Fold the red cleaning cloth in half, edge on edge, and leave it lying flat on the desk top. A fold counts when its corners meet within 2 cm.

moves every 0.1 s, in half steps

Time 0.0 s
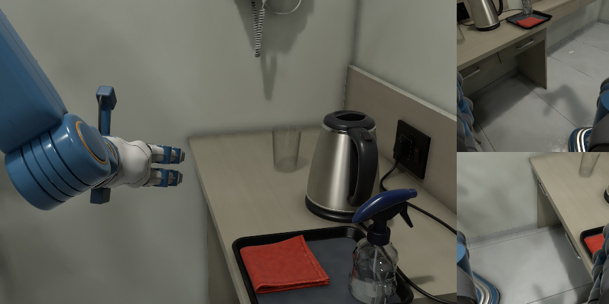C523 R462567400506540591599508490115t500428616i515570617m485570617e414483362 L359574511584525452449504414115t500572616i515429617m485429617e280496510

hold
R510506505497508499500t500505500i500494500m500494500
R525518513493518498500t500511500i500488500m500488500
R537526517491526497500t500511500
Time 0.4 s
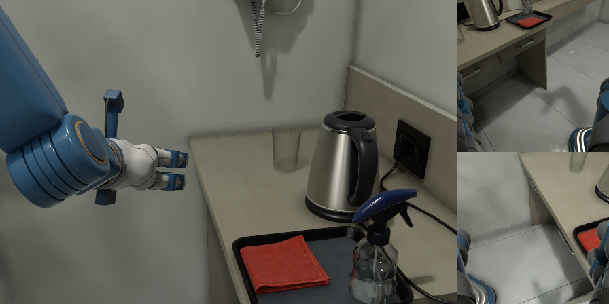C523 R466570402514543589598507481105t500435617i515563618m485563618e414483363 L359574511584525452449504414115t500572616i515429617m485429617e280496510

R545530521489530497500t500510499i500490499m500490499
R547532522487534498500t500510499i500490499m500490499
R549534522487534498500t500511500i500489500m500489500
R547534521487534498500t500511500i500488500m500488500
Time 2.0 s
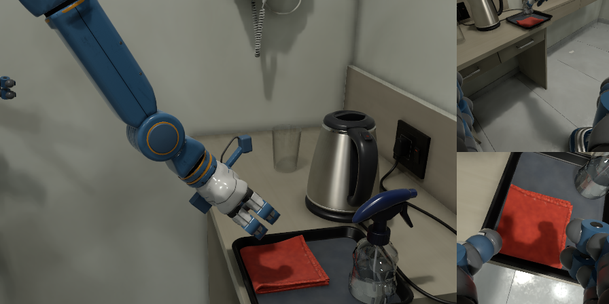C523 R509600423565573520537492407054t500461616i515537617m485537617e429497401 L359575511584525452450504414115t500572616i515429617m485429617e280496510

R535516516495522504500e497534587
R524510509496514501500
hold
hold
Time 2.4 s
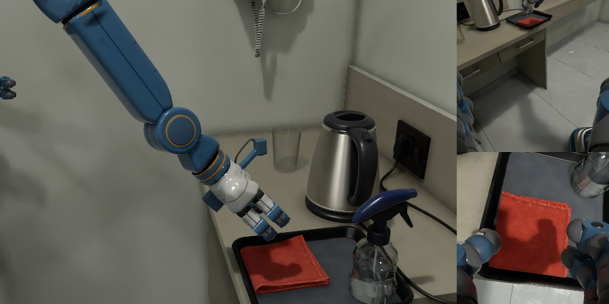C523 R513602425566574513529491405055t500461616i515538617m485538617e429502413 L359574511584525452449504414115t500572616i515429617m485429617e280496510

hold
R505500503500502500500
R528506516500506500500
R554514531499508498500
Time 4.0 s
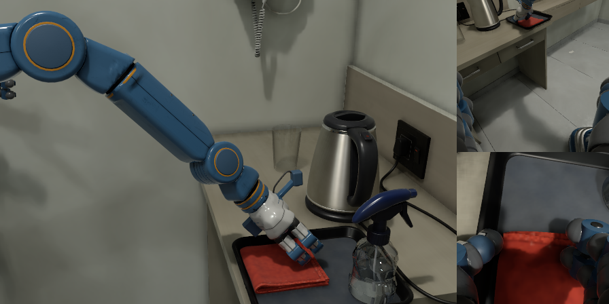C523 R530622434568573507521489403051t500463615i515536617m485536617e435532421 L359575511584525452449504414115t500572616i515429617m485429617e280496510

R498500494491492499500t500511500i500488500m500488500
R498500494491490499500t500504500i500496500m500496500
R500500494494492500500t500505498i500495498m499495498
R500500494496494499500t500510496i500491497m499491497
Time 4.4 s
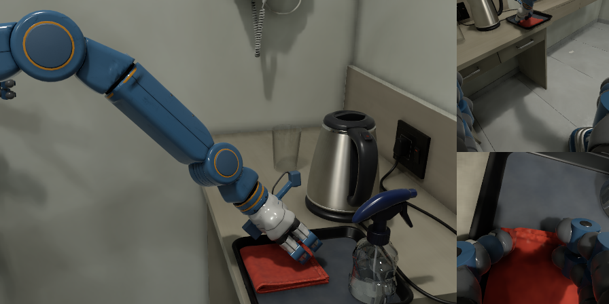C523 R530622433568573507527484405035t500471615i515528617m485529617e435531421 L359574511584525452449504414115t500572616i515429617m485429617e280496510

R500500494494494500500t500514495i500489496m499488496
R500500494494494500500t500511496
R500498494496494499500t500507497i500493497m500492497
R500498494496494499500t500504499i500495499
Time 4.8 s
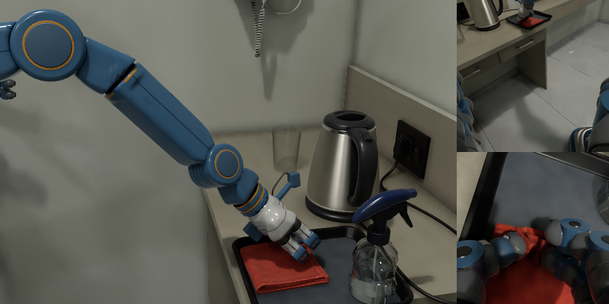C523 R530622432568573507532479407013t500483611i515518613m485518614e435531420 L359574511584525452449504414115t500572616i515429617m485429617e280496510

R501500496496496499500t500502500i500497500m500497500
Rt500500502i500500501m500500501
Rt500498503i500502502m500501502
Rt500497503m500502502
Rt500496502i500503502m500502502
Rt500497502
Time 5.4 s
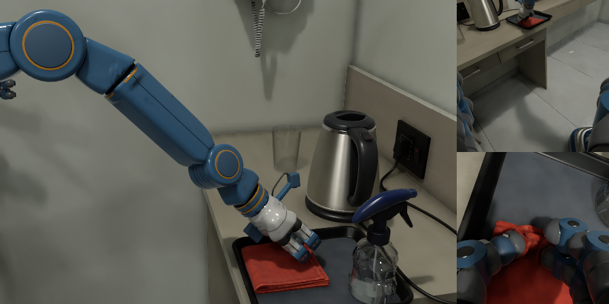C523 R530622431568573506533478408015t500481614i515519615m485519616e435531420 L359574511584525452449504414115t500572616i515429617m485429617e280496510

Rm500502501
Rt500498501i500502501
Rt500498501m500502501
R499500498497498499500t500502499i500498500m500499500
R501500497493492498500t500507497i500494498m500495498
R501500496491490499500t500511494i500491496m500491496
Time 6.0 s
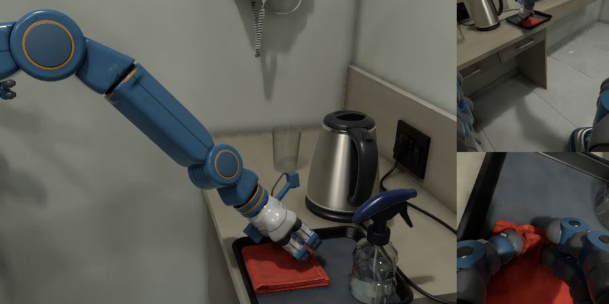C523 R530622431568573506535475410016t500481614i515519616m485519616e435531420 L359575511584525452449504414115t500572616i515429617m485429617e280496510

R500500494492492501500i500492496
R500498494494492500500i500494497
R502498493493492498500t500503499
R501498496491492499500m500497499
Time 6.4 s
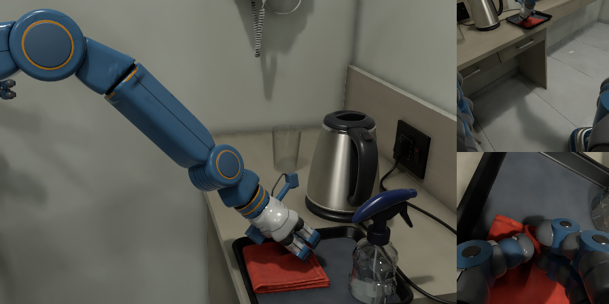C523 R530622430568573506540470414000t500489609i515511612m485512613e436531419 L359574511584525452449504414115t500572616i515429617m485429617e280496510

R499498498492490501500
R501496496494492500500t500502500i500498500
R502496493
R503496495
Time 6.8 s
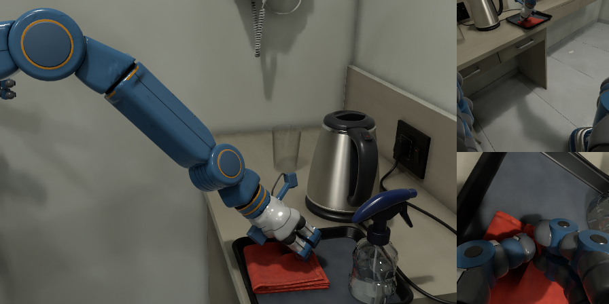C523 R531621429568573507545466417000t500491610i515510612m485511613e436530418 L359574511584525452449504414115t500572616i515429617m485429617e280496510

Rt500502499i500498500m500497499
hold
hold
R496472499t500501500
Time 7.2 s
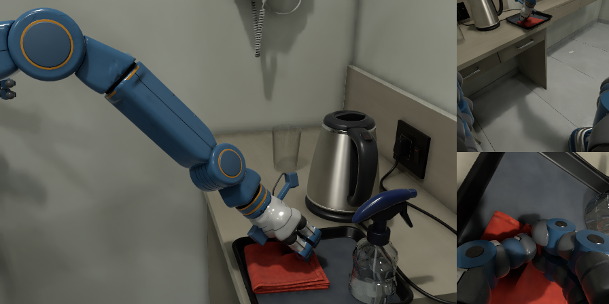C523 R531620429568573506545466417000t500491610i515508612m485510613e436530417 L359575511584525452449504414115t500572616i515429617m485429617e280496510

R489444499t500500501i500500501m500499500
R483420499502500499500i500501501
R475410495504498499500t500499501
R465408497510494497500i500501501m500500501e468406500
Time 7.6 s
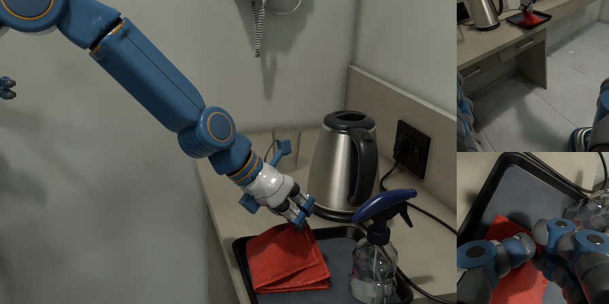C523 R526602428569572509545467417000t500491611i515509613m485510614e433514417 L359575511584525452449504414115t500572616i515429617m485429617e280496510

R459412497515492495500e463410495
R457424497519492494500i500501501e468422479
R461442498519492494500t500500501
R478468497512494498500
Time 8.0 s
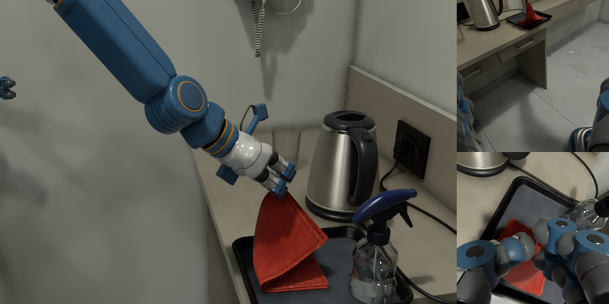C523 R517587428571567523549476416000t500490612i515509614m485510614e425497415 L359574511584525452449504414115t500572616i515429617m485429617e280496510

R494490500
Rm500499500
hold
Rt500501500
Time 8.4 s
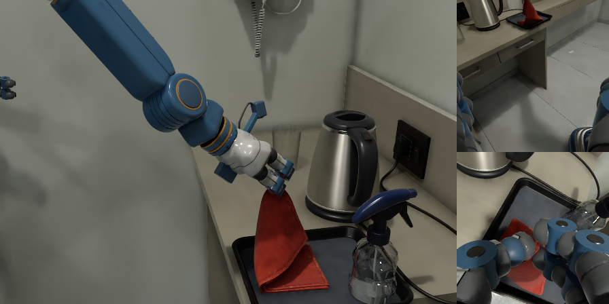C523 R517587428570567523550477416000t500490612i515510614m485510615e425495413 L359575511584525452449504414115t500572616i515429617m485429617e280496510

hold
Ri500499500
hold
Rm500499500
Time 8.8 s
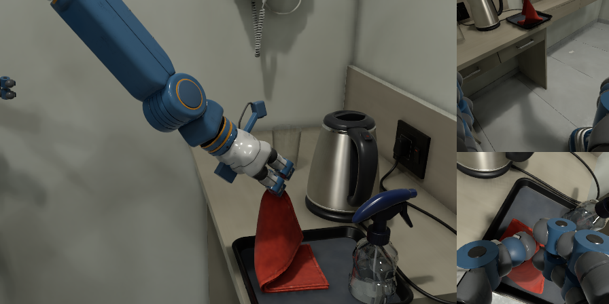C523 R517587428570567523550477416000t500491612i515509614m485510615e425495413 L359575511584525452449504414115t500572616i515429617m485429617e280496510

hold
hold
hold
Rt500501499m500499499
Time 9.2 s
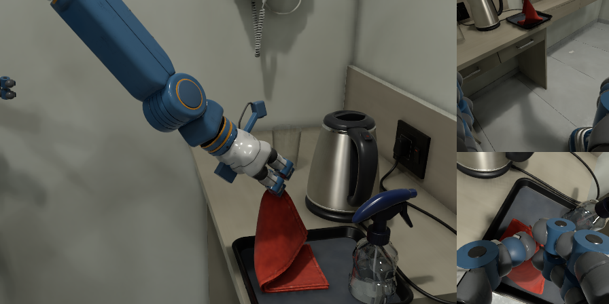C523 R517587428570567523550477416000t500491612i515509614m485510615e425495413 L359575511584525452449504414115t500572616i515429617m485429617e280496510

hold
hold
Rt500501500
hold
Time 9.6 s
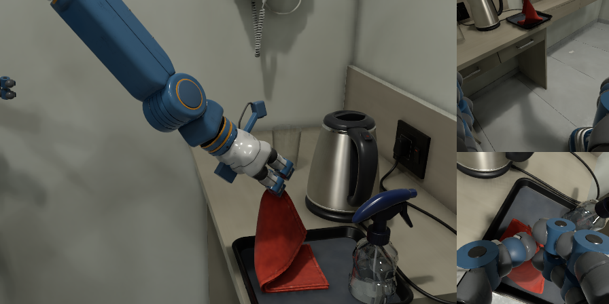C523 R517587428570567523550477416000t500491612i515509614m484509615e425495413 L359575511584525452449504414115t500572616i515429617m485429617e280496510

hold
hold
hold
hold
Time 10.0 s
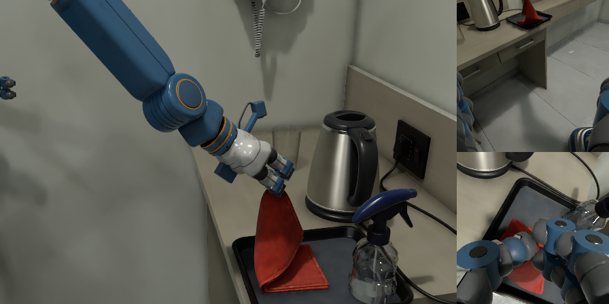C523 R517587428570567523550477416000t500491612i515509614m484510615e425495413 L359575511584525452449504414115t500572616i515429617m485429617e280496510

hold
Ri500499500
hold
hold
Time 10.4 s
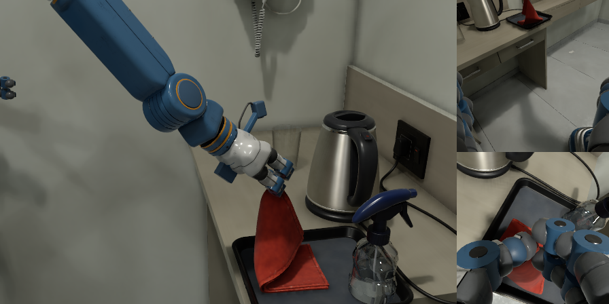C523 R517587428570567523550477416000t500491612i515508614m484510615e425495413 L359575511584525452449504414115t500572616i515429617m485429617e280496510

Rm500498500
hold
hold
hold
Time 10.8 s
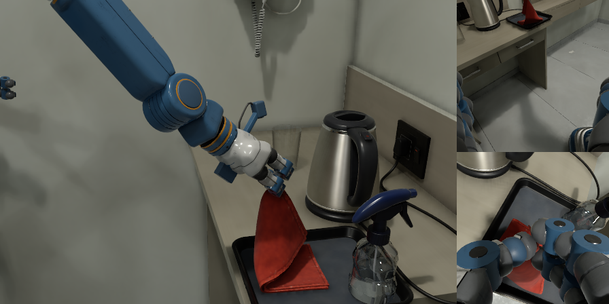C523 R517587428570567523550477416000t500491612i515508614m484509615e425495413 L359575511584525452449504414115t500572616i515429617m485429617e280496510

Rt500501499
hold
hold
Rt500501500m501498499
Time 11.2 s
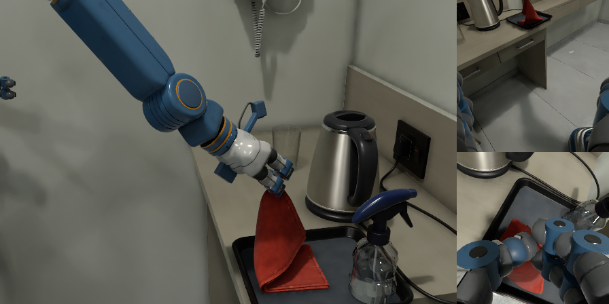C523 R517587428570567523550477416000t500492612i515508614m484509615e425495413 L359575511584525452449504414115t500572616i515429617m485429617e280496510

hold
hold
Ri500499500
hold
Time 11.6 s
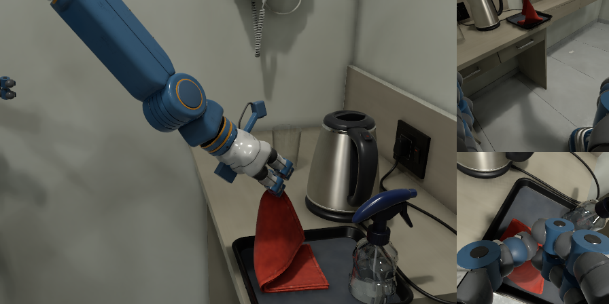C523 R517587428570567523550477416000t500492612i515508614m484509615e425495413 L359575511584525452449504414115t500572616i515429617m485429617e280496510

hold
hold
hold
hold
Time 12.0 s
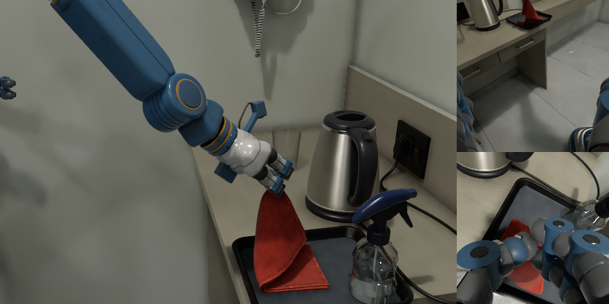C523 R517587428570567523550477416000t500492612i515507614m484509615e425495413 L359575511584525452449504414115t500572616i515429617m485429617e280496510

hold
hold
hold
hold
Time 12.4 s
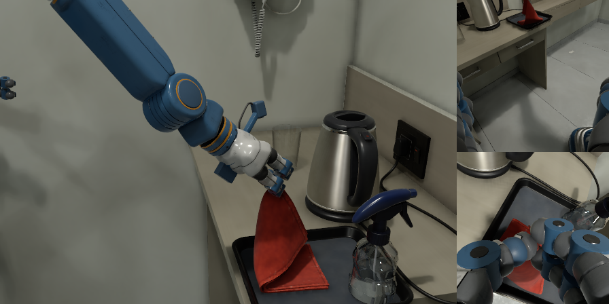C523 R517587428570567523550477416000t500492612i515507614m484509615e425495413 L359575511584525452449504414115t500572616i515429617m485429617e280496510

hold
hold
hold
hold
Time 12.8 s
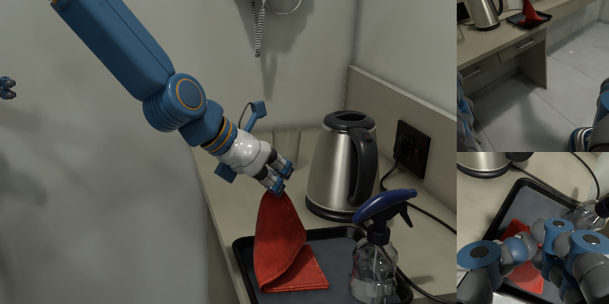C523 R517587428570567523550477416000t500492612i515507614m484509615e425495413 L359575511584525452449504414115t500572616i515429617m485429617e280496510

hold
hold
hold
hold
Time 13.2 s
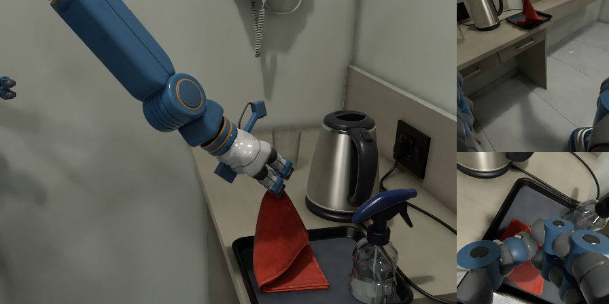C523 R517587428570567523550477416000t500492612i515507614m484509615e425495413 L359575511584525452449504414115t500572616i515429617m485429617e280496510

hold
hold
R497464503501496497500
R497428509503494495500
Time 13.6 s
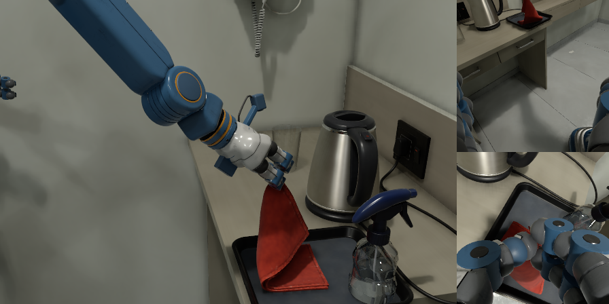C523 R517582428571566525551477417000t500492612i515507614m484509615e424493411 L359575511584525452449504414115t500572616i515429617m485429617e280496510

R494410519500492494500
R492406528500488494500
R493412542500482494500t500501499
R492422553498478492500
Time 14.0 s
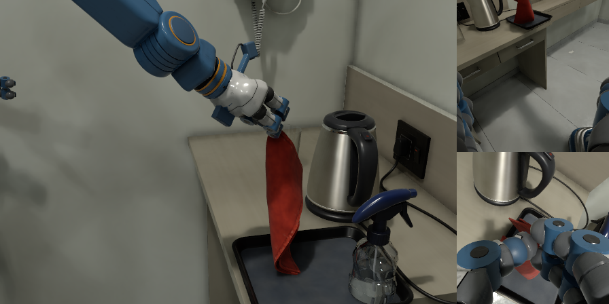C523 R516562436571562533559474423000t500492612i515507614m484508615e418483403 L359574511584525452449504414115t500572616i515429617m485429617e280496510

R491446570495474491500
R491474583493470492500e517512463
R494490578492472494500e532526450
R498492559494478494500t500501500e533532452
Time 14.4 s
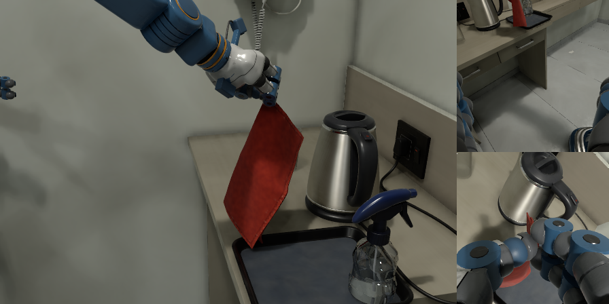C523 R514556453566561543571466439000t500492612i515507614m485508615e420484394 L359574511584525452449504414115t500572616i515429617m485429617e280496510

R497492556494480494500e531534467
R495492569493476492500
R493492588491470490500
R496496598490468489500t500494504i500505504m500504503
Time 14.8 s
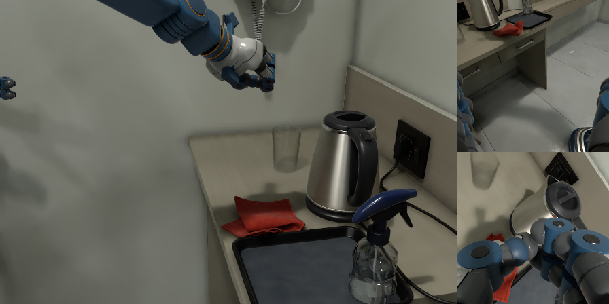C523 R514555470561560552579457456000t500493612i515507614m485508615e428493391 L359575511584525452449504414115t500572616i515429617m485429617e280496510

R497498600492470488500t500499504i500499505m500499505
R495500602493472485500
R496502604494472483500t500502501m500496501
R497506602496474482500t500501499i500498499m500498499
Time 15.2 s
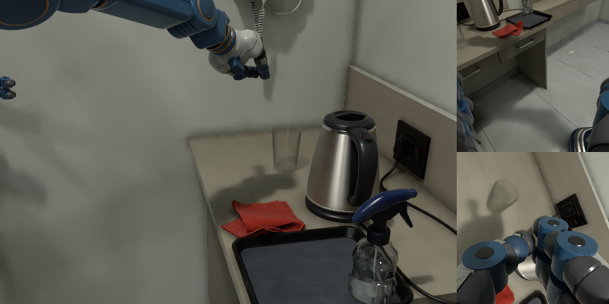C523 R513555493555556562581446476000t500491616i515508620m485508620e434506399 L359575511584525452450504414115t500572616i515429617m485429617e280496510

R500510597498478482500t500504497i500496498m500495498
R499506561500486487500t500507495i500495497m500494497
Rt500508495i500495497m500494497
Rt500501500i500501500m500499499
